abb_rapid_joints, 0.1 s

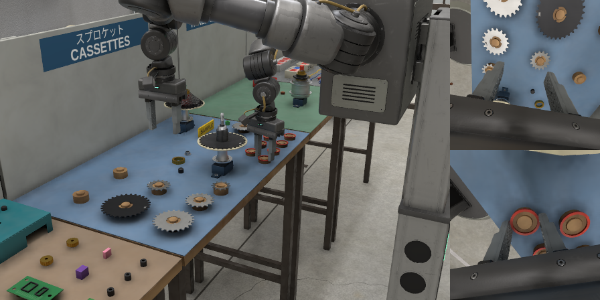R joints 88 11 -125 116 -58 -17 116, 381 -120 23, 0 0 -100, 97 -25 0, 40. L joints 112 34 -117 110 -70 12 75, 500 252 218, 0 0 -100, 100 1 0, 60. Torso joints 827. Base. Camera -184 1254 648, 42 -82 -38, -89 -46 0
T_ROB_R: MoveAbsJ [88.3,11.1,-125.4,116.3,-57.7,-16.6,115.6], vmax, fine, tool0;
T_ROB_R: g_MoveTo 40.2;
T_ROB_L: MoveAbsJ [111.6,33.8,-116.5,110.4,-70.5,12.1,74.8], vmax, fine, tool0;
T_ROB_L: g_MoveTo 59.9;
Set_torso [827.3];
Set_base [0.0,0.0,0.0];

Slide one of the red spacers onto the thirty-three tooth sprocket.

T_ROB_R: MoveAbsJ [90.3,11.2,-124.3,118.3,-58.9,-15.3,117.4], vmax, fine, tool0;
T_ROB_R: g_MoveTo 0.5;
T_ROB_L: MoveAbsJ [111.6,33.8,-116.5,110.5,-70.5,12.1,74.8], vmax, fine, tool0;
